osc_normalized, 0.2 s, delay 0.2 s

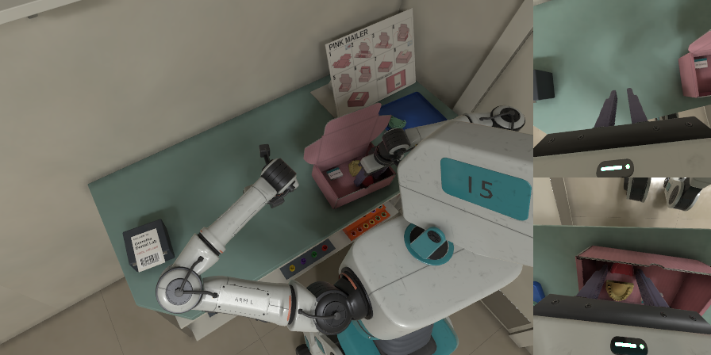R 406 -157 867, 14 0 -99, -2 100 -1, 66. L 391 242 1025, 31 1 -95, 3 -100 0, 24. Base. Camera -43 424 1902, 48 -21 -85, -40 -92 0

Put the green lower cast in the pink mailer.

[-0.001, 0.000, 0.130, 0.000, 0.000, 0.000, -0.03, 0.000, 0.000, 0.000, 0.000, 0.000, 0.000, 0.62, 0.000, 0.000, 0.000]
